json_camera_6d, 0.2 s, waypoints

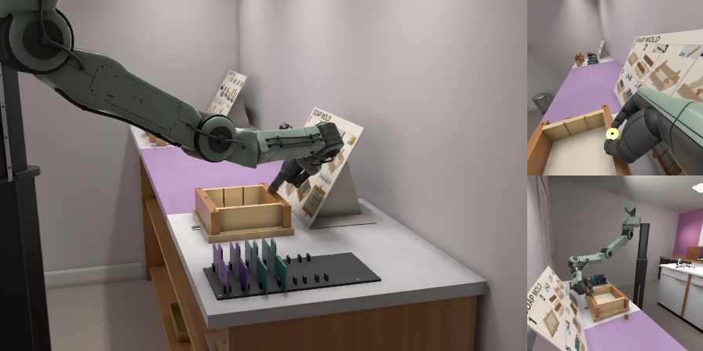R 33 28 1810, -63 68 38, 32 -23 92, 11, tips 20 34 148, 21 76 150, 8 53 80, -14 50 71. Base. Camera 559, -1 -97 -24
{"arm": {"position": [0.033, 0.028, 1.810], "rotation": [-0.714, -0.697, 0.071, 0.315, -0.230, 0.921], "gripper": 0.011, "thumb": [0.020, 0.034, 0.148], "index": [0.021, 0.076, 0.150], "middle": [0.008, 0.053, 0.080], "ring": [-0.014, 0.050, 0.071]}, "base": [0.000, 0.000, 0.000]}

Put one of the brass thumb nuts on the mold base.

{"arm": {"position": [0.032, 0.028, 1.810], "rotation": [-0.707, -0.701, 0.089, 0.340, -0.228, 0.912], "gripper": 0.000, "thumb": [0.020, 0.038, 0.147], "index": [0.022, 0.072, 0.149], "middle": [0.008, 0.053, 0.080], "ring": [-0.014, 0.051, 0.070]}, "base": [0.000, 0.000, 0.001]}
